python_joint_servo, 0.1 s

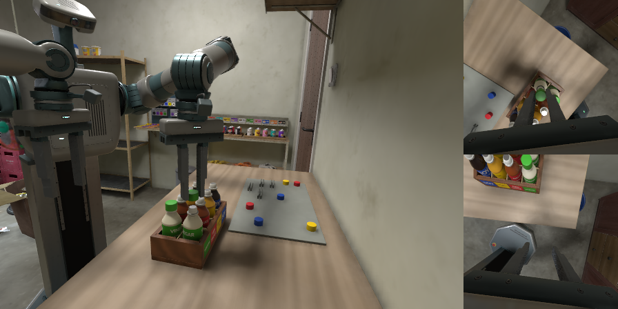R joints 105 41 -92 137 -77 87 -108, 410 -156 979, 0 0 -100, 40 -92 0, 60. L joints 114 12 -116 87 -65 72 44, 630 16 970, 0 0 -100, -37 -93 0, 27. Torso joints 647. Base. Camera 978 -325 1180, -56 79 -24, 81 59 4
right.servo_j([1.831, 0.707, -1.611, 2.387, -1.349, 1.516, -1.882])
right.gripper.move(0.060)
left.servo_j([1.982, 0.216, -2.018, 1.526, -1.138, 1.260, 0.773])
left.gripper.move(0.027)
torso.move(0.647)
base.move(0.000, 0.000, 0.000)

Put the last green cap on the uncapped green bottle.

left.servo_j([1.958, 0.213, -2.031, 1.532, -1.161, 1.235, 0.783])
left.gripper.move(0.000)
